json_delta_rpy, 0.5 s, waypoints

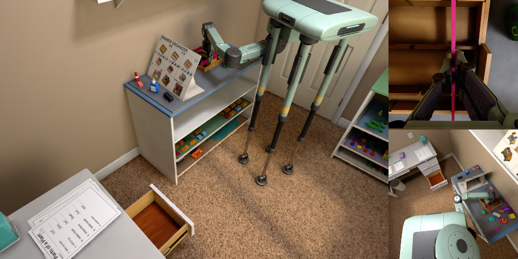R 545 313 811, 5 -12 -99, -92 -39 0, 4. Base. Camera -964 1124 1695, 66 -30 -69, -41 -91 1

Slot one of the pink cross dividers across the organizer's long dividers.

{"arm": {"position": {"x": 0.4, "y": -1.3, "z": -5.1}, "rotation": {"roll": 1.3, "pitch": 0.5, "yaw": 0.0}, "grip": 0.00}, "base": {"forward": -0.3, "left": 0.1, "turn_left": 0.0}}
